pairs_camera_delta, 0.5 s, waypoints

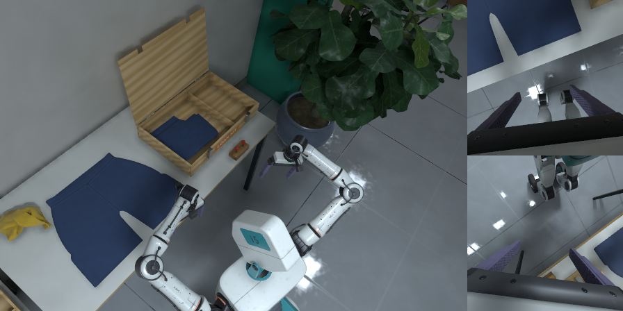R 196 95 1794, -30 55 78, -94 -5 -33, 128. L -206 296 1673, -13 56 82, 75 -48 45, 128. Base. Camera 2528, 13 -56 -82

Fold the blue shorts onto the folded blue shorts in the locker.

R: position x=+3 y=+36 z=+34 rotation rx=-15.0 ry=+6.3 rz=+25.4 | L: position x=+0 y=+0 z=+0 rotation rx=+0.0 ry=+0.0 rz=+0.0
